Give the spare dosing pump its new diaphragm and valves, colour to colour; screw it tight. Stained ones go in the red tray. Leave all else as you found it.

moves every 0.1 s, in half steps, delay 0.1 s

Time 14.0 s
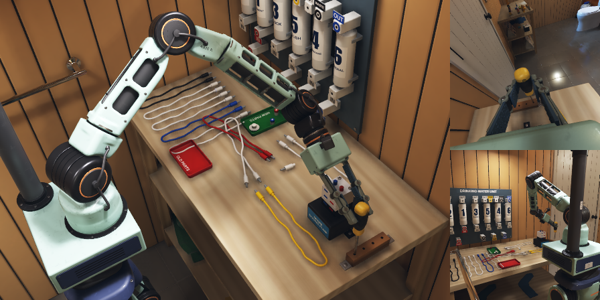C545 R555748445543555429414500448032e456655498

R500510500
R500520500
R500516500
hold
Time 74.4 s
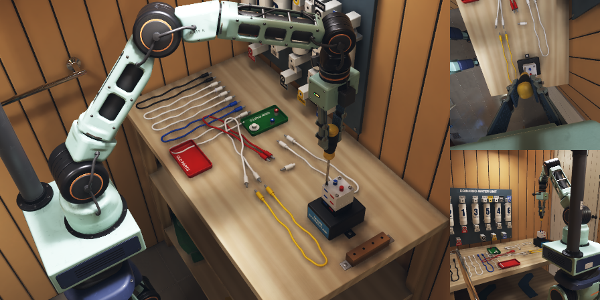C545 R541719477501600500566500575028e454635469

R502506499500388500500
R502506499500386500500
R500506500500388500500
R499506498500388500500
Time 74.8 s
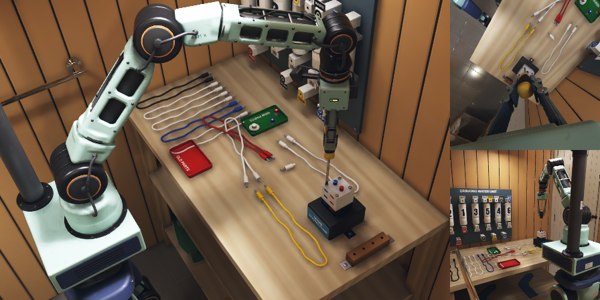C545 R541719477500600500489500599028e455634464

R499506498500388500500
R501506497500386500500
R502506499500388500500
R502506499500386500500
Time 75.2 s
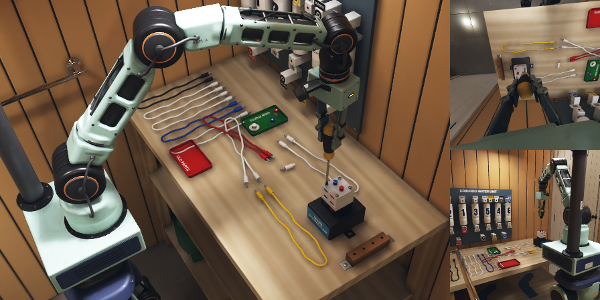C545 R541719477500600500426500567028e456633461

R500506500500386500500
R500506500500386500500
R499506498500386500500
R501506497500388500500
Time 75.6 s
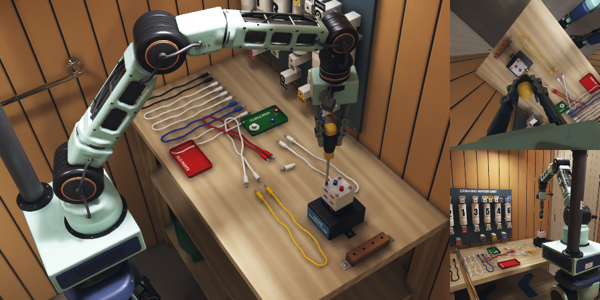C545 R541719477500600500401500490028e457633456

R501506497500388500500
R502506499500388500500
R500506500500388500500
R499506498500394500500
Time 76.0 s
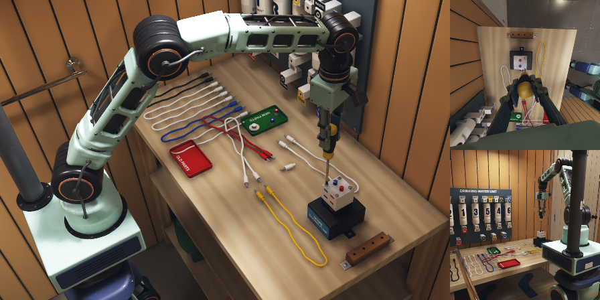C545 R541719477500600500450500414028e458634451

R499506498500434500500
hold
hold
hold
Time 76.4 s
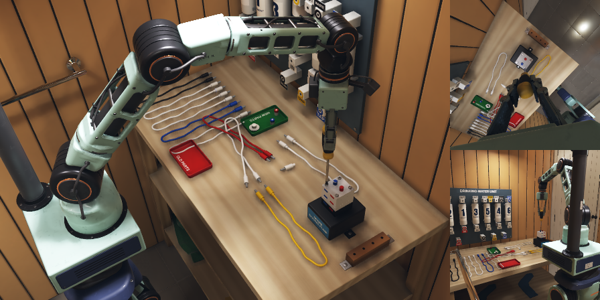C545 R541719477501600500486500401028e458634449

R502494499501502502500
R502486499501514502500
R500486500498550501500
R499492503497588499500e492496526
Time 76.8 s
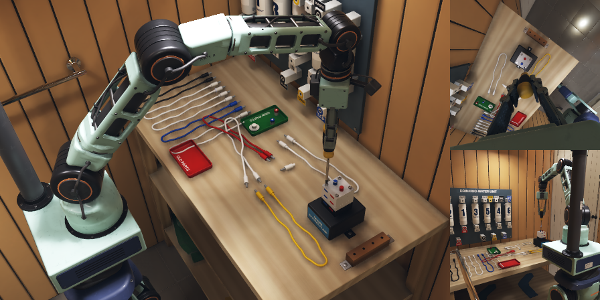C545 R541717477500600500469500405028e458634450

R501498502500604500500e492496526
R501498502500610500500
R502500499500610500500
R500500500500610500500
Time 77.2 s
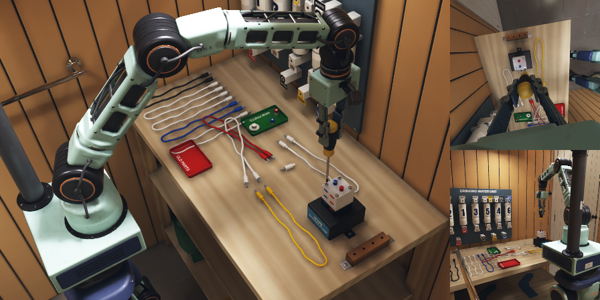C545 R542717478500600500410500457028e457633455

R500500500500610500500
R500498500498608501500
R500500500499608503500
R502500499500608500500
